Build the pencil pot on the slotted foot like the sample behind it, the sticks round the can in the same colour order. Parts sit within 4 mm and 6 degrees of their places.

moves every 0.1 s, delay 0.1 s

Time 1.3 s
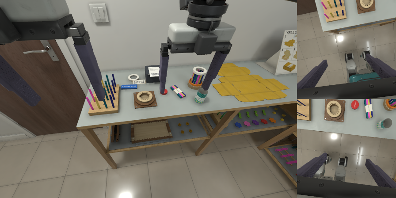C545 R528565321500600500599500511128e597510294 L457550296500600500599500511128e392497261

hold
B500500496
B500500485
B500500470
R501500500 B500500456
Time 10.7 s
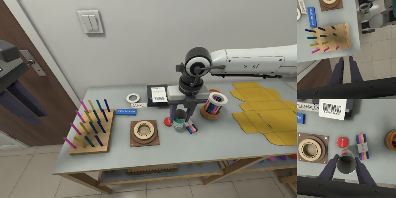C545 R529609322501600500600499505053e602531298 L420576301500600500507500400017e370526248

R444492495
R445494495
R449500496
R457506497
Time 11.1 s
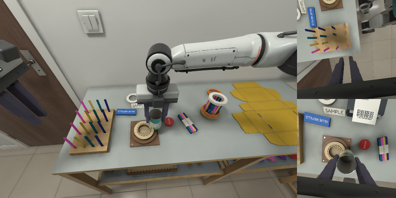C545 R504606320501600500600499505053e580528307 L420576301500600500507500400017e370526248

R475513499
R492516500
R500511500e500501500
Re500499500
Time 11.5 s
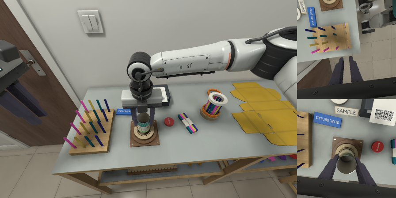C545 R495612319500600500600500505053e568531310 L420576301500600500507500400017e370526248

R500500500500500500500
hold
hold
R500501500
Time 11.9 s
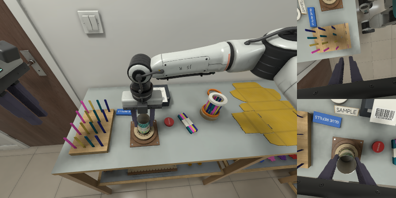C545 R495613319500600500600500505053e568531310 L420577301500600500507500400017e370526248

R500503499
R500505499
R500506500
R500506501
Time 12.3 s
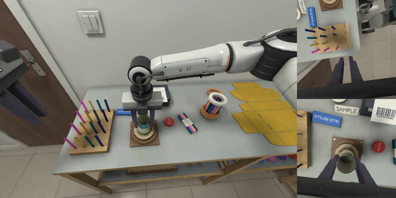C545 R495614319500600500600500505053e568532310 L420577301500600500508500400017e370526248

R500505500
R500505500
R500506500
R500506500
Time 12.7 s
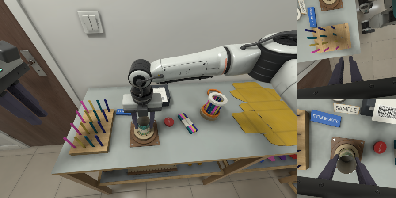C545 R495617319500600500600500505053e568533310 L420577301500600500508500400017e370526248

R500505500
R500505500
R500505500
R500503500
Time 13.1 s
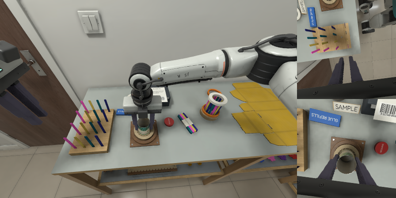C545 R495619319500600500600500505053e568535310 L420577301500600500507500400017e370526248

hold
hold
R500500500500500500518
hold
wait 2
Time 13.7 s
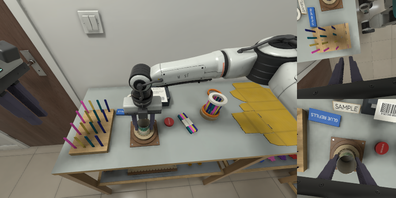C545 R495619319500600500600500505065e568535310 L420577301500600500507500400017e370526248

hold
hold
R500492500 L505503500
R500477500500501500500 L515510499
R506462502500503500500 L527517498
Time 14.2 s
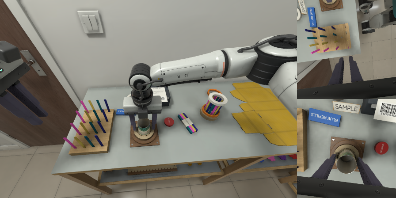C545 R495619319500600500600500505071e568534310 L420577301500600500508500400017e370526248

R516453506500506500500 L536523498
R530456512500508500537 L539528498500499500500
R545469518499508500500e541484487 L536531497
R554479521499507500500 L526530498
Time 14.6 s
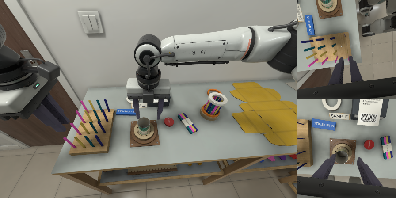C545 R502600322500600501600500497071e576525308 L435587300500600500508500400017e374526257

R557482522500507500500 L512524499e504505508
R556482522500508499500 L503521500e500505502
R556482521500509499500 L500521500e498507500
R557483522500509499500 L499518500
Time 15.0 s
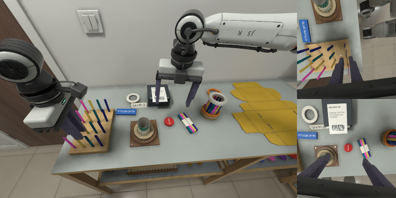C545 R527590331499600500599501485108e596522300 L442598300500600500508500400017e377529263

R557483522500509499500 L499512500
R555482522500509499500 L500506500
R554482522500509499500
R546484518500507499500e512496488
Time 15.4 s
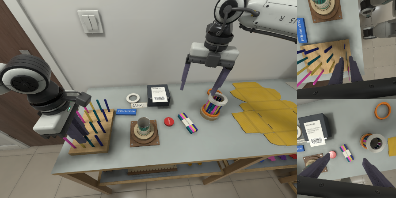C545 R552582341499600500596501471108e608523292 L442604300500600500508500400017e376531263

R533487513500504499500
R519491508500502499500
R507496503
hold
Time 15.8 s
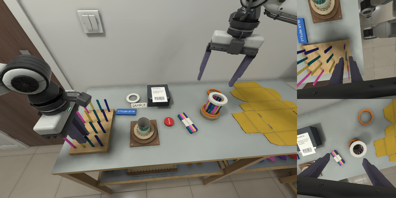C545 R568576347500600499593500464108e612522288 L442604300500600500508500400017e376531263

R500500500
hold
L499500500
hold
L499500500500500500482
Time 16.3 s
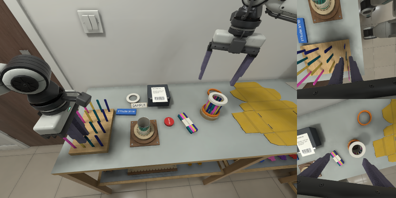C545 R568576347500600500593500464108e612522288 L442604300500600500508500400017e376531263

hold
hold
hold
hold
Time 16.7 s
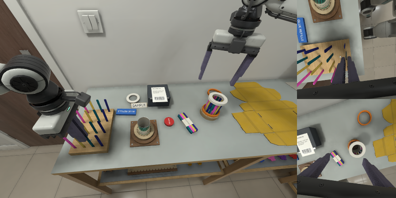C545 R568576347500600500593500464108e612522288 L441604300500600500508500400001e376531263

hold
L500493500
L500478500
L500462500500495500500
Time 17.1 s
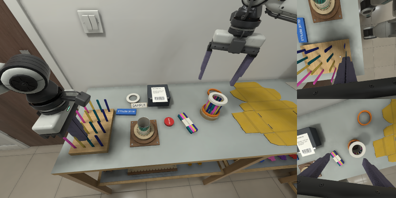C545 R568576347500600500593500464108e612521288 L442603300500600500508500400001e376531263

L500449500500486500500
L502443501500478500500e506473498
L505442501500473500500e510470500
L518453504500470500500e518471510
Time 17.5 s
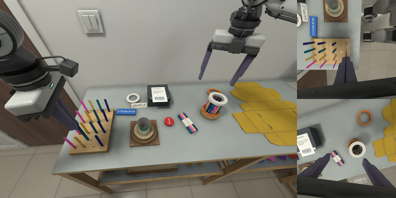C545 R568576347500600500593500464108e612521288 L442585300500600500523500403001e377522261

L538473510499469500500e531473525
L553489515499470500500e542475534
L558497516500471500500e547479533
L559499515501472500500e549482529
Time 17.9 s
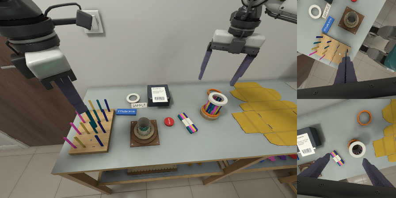C545 R568576347500600500593500464108e612522288 L457568304500600500568500427001e390510270

L559500515501473500500e552485526
L559501515500472499500e553488521
L559501516500472499500e555490517
L558500516501472499500e557493513
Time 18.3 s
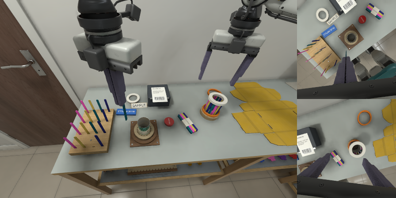C545 R568576347500600500593500464108e612521288 L483567310499600499592500462001e414502282

L558501516501472499500e558496509
L546514513501476499500
L523536509501485499500
L502549505501493499500
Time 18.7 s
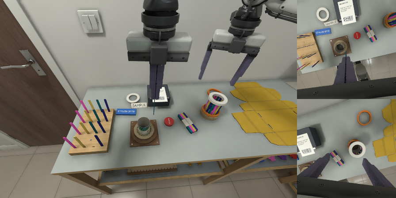C545 R568576347500600500593500464108e612521288 L505568316499600499600501498001e438501287

L491550502
L490542500e491514507
L494531499e494509504
L497519499
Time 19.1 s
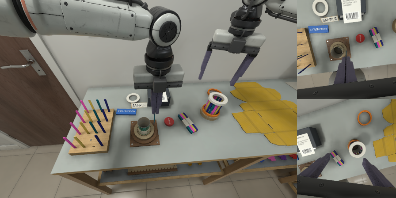C545 R568576347500600500593500464108e612521288 L506590318500600500600500508001e437509291

L498508500
hold
hold
hold
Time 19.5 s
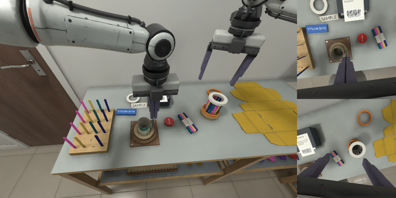C545 R568576347500600500593500464108e612522288 L505595317500600500600500508001e436511292

L499501500
L498502501
L496503501
L496503501
L497504500
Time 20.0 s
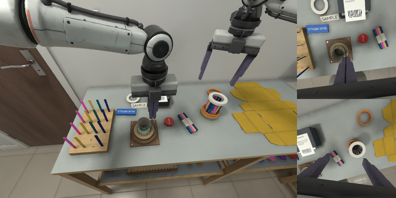C545 R568576347500600500593500464108e612522288 L503596318500600500600500508001e435511292

L498505499
L499505500
L500505500
L501505500
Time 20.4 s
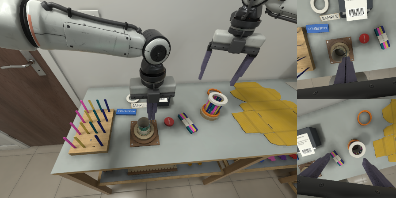C545 R568576347500600500593500464108e612521288 L503598318500600500600500508001e434512292

L501505500
L500505500
L500505500
L500505500
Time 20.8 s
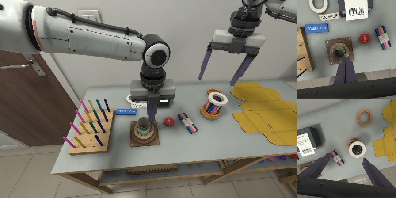C545 R568576347500600500593500464108e612521288 L503601318500600500600500508001e435513293

L500505500
L500505500
hold
hold
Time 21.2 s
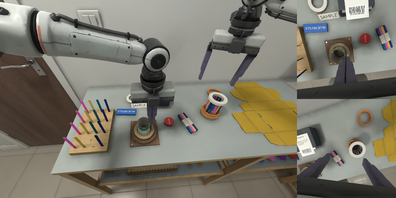C545 R568576347500600500593500464108e612521288 L503603318500600500600500508001e435514293

L500500500500499500517
hold
L500500500500500500500
hold
hold
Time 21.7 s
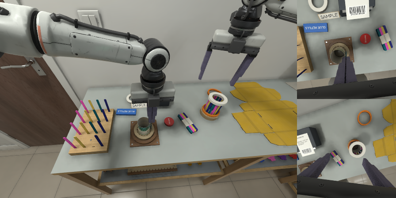C545 R568576347500600500593500464108e612522288 L503603318500600500600500509008e435514293

hold
L500499500
L499489500500503500500
L498476500500507500500e497488495
L490472497500518500500e487487493
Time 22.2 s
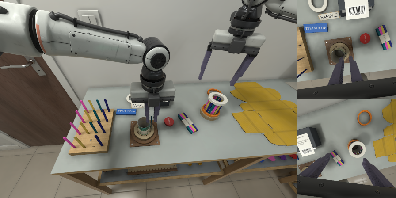C545 R568576347500600500593500464108e612521288 L503602318500600500600500508018e435514293

L478475493500530500500e474491493
L465485488500537500500e462497492
L455494485500538500500e453503489
L451499484499538500500e450507485
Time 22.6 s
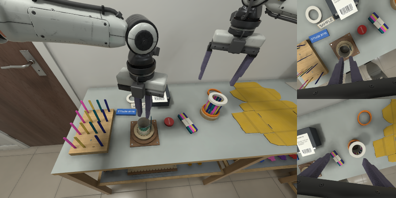C545 R568576347500600500593500464108e612522288 L493591315500600501594500466018e423510289

L449500484499538501500e451508482
L450500483500538501500e452509478
L450501483500539501500e454511475
L451502484499539501500e457513472
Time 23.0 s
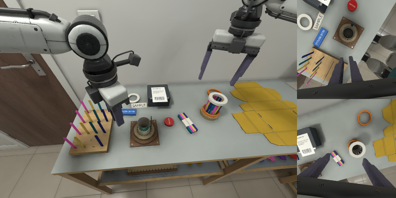C545 R568576347500600500593500464108e612522288 L471590307501600501559500420018e401513281

L454505485499537501500e462514471
L467516488499526501500
L482527493499513501500
L493530498
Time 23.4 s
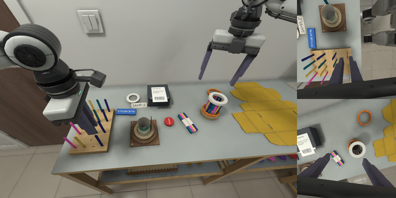C545 R568576347500600500593500464108e612522288 L452593301501600500512500401018e384520269

L498526500
L500515500
hold
L500500500
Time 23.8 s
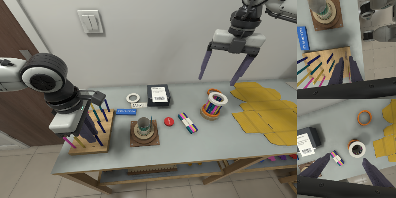C545 R568576347500600500593500464108e612521288 L450604300500600499508499400018e383525270

hold
L500500500501500500482
hold
L500500500500500500500
hold
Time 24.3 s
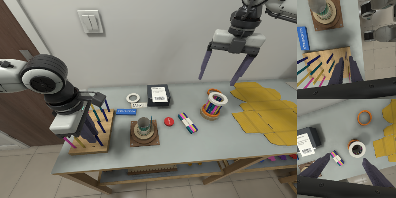C545 R568576347500600500593500464108e612521288 L450604300500600500508500400018e383525270

hold
hold
L500499500
L500488500
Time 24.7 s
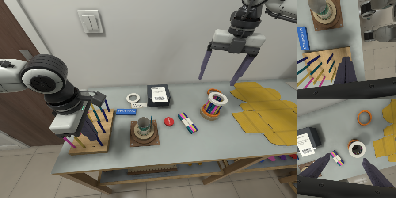C545 R568576347500600500593500464108e612521288 L450604300500600500508500400001e383525270

L500473501
L500458501500493500500e501479493
L500446500500485500500e503473491
L503441500500479500500e507472493
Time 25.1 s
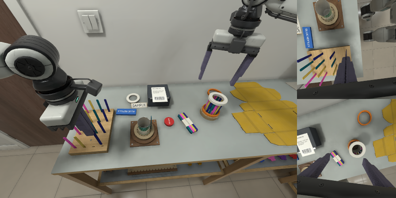C545 R568576347500600500593500464108e612521288 L450593301500600500512500401001e383520268

L508443501499475500500e512472497
L526459505499474500500e524472510
L546479509500474500500e539474523
L557493511500475500500e548478528
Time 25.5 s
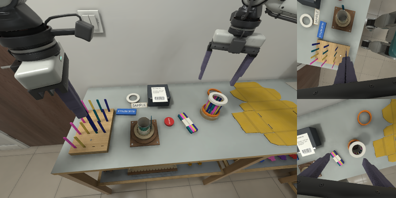C545 R568576347500600500593500464108e612522288 L456570302500600500547500412001e389508268

L560498511500476500500e552482526
L560500512500476500500e555486523
L560501512500476499500e556489519
L560501512501476499500e557492514
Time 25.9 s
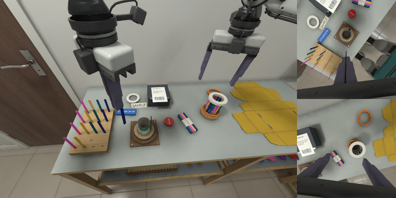C545 R568576347500600500593500464108e612522288 L478567306499600500573500432001e412499279

L559502512501476499500e557496510
L542519511501481499500e541505510
L519541510501488499500e518514512
L500551508500495499500e501518512
